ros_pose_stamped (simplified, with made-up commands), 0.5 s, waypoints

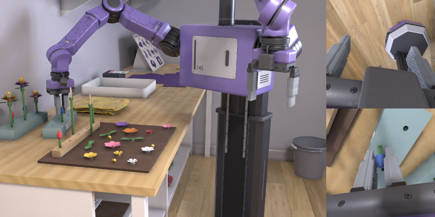R 518 -426 85, 0 -3 -100, 97 -26 1, 17. L 455 402 254, 0 0 -100, 0 -100 0, 94. Base. Camera 1353 845 484, -72 -64 -26, -67 74 0
right_pose: {position: {x: 0.5182, y: -0.4260, z: 0.0855}, orientation: {x: 0.793, y: 0.609, z: -0.009, w: 0.013}}
right_gripper: {position: 0.0166}
left_pose: {position: {x: 0.4552, y: 0.4016, z: 0.2541}, orientation: {x: -1.000, y: 0.000, z: 0.000, w: 0.000}}
left_gripper: {position: 0.0940}
base: {forward: 0.0000, left: 0.0000, turn_left: 0.000}

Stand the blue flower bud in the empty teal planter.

right_pose: {position: {x: 0.5183, y: -0.4261, z: 0.0753}, orientation: {x: 0.794, y: 0.608, z: -0.009, w: 0.013}}
right_gripper: {position: 0.0296}
left_pose: {position: {x: 0.4553, y: 0.4018, z: 0.2540}, orientation: {x: -1.000, y: 0.000, z: 0.000, w: 0.000}}
